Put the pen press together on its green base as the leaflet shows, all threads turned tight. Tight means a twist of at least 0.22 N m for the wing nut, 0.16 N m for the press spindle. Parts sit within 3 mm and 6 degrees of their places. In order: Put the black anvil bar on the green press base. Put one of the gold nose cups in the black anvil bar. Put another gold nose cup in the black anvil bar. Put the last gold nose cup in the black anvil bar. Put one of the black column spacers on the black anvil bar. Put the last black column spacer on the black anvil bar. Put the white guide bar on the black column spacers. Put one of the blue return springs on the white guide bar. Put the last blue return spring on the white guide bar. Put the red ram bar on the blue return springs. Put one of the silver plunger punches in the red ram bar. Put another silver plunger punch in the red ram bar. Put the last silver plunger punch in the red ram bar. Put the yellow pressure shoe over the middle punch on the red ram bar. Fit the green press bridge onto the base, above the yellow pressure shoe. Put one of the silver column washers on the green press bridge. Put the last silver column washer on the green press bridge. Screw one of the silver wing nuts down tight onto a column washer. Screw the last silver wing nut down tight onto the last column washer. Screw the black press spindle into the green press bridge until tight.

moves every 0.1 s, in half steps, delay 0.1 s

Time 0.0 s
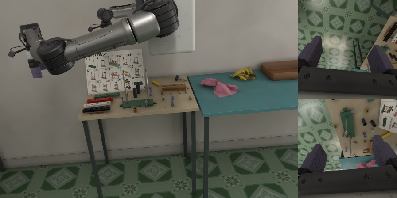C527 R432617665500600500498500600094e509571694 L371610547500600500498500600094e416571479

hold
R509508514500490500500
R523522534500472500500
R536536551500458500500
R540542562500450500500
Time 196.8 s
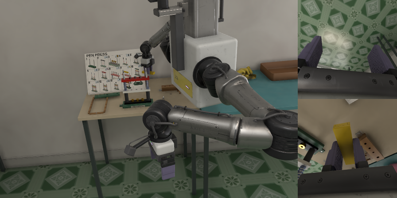C527 R486681707500600501547499588024e549586686 L498649420500600500471500596094e576608394

R469430427497462501500e510476489
R466434423499462502500e506482492
R466444419500466500500e497486496
R464454413500470500500
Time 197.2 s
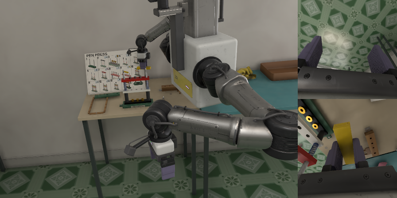C527 R478664690500600501517499599024e550579684 L498649420500600500471500596094e576608394

R462470410498474499500
R459484406498480499500
R462502410498488499500
R466516419499494502500
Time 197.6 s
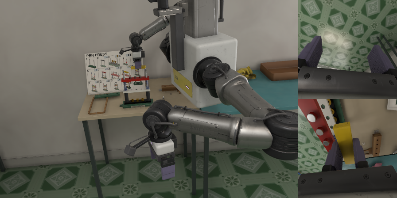C527 R470659671500600501500499600024e541579686 L498649420500600500471500596094e576608394

R478528448499496502500
R490530477e472522510
R498520495e488516505
hold
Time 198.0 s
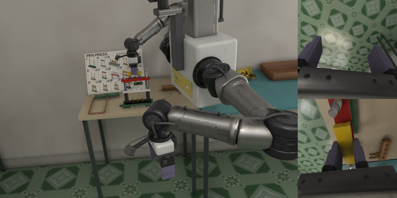C527 R466664661500600500498500600024e535583688 L498649420500600500471500596094e576608394

hold
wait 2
R500500500
R502504501
R502508501
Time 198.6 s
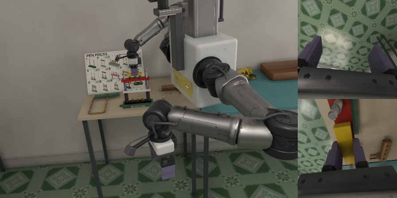C527 R466665661500600500498500600024e535583688 L498649420500600500471500596094e576608394

R500510500
R500510500
R500510500
R500508500
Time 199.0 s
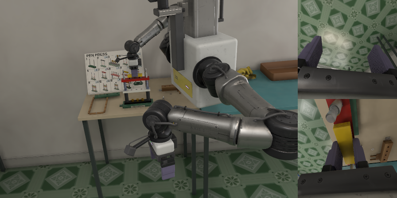C527 R466667661500600500498500600024e534583688 L498649420500600500471500596094e576608394

R500508500
R500508500
R500506500
hold
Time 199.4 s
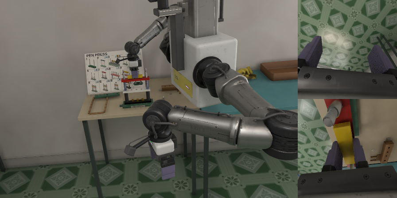C527 R466668661500600500498500600024e533584689 L498649420500600500471500596094e576608394

R500500500
R500500500500500500500
hold
hold
hold
hold
R500500500500500500510
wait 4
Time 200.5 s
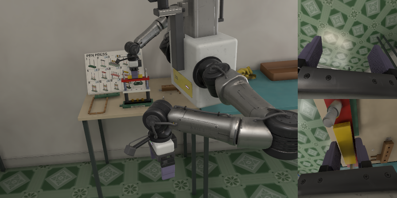C527 R466668661500600500498500600034e533584689 L498649420500600500471500596094e576608394

hold
R501488503500502500500
R501460507500506500500
R498446517500518500500
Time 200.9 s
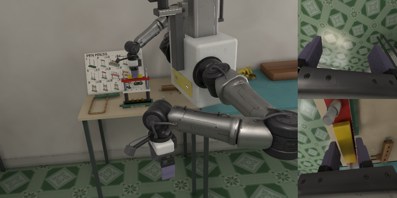C527 R466667661500600500499500600034e534583689 L498649420500600500471500596094e576608394

R494460533500536500500
R490482545500550500500
R486496544500556500500
R479504539500556500500e491508504
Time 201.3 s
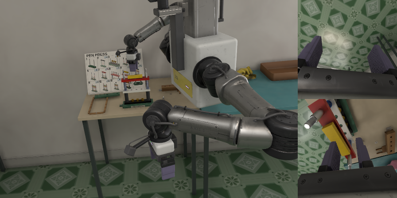C527 R465659670500600500532500595034e537580687 L498649420500600500471500596094e576608394

R473510533500556500500
R469514529500556500511
R465518527501556498500
R462522525500554500500
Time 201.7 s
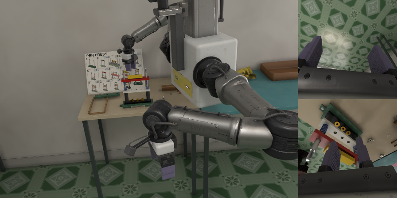C527 R458662676501600500567500574034e532583689 L498649420500600500471500596094e576608394

R459524521502554501500
R458528521502556501500
R456530520502556501500e453528507
R455532517500556500500e458532507
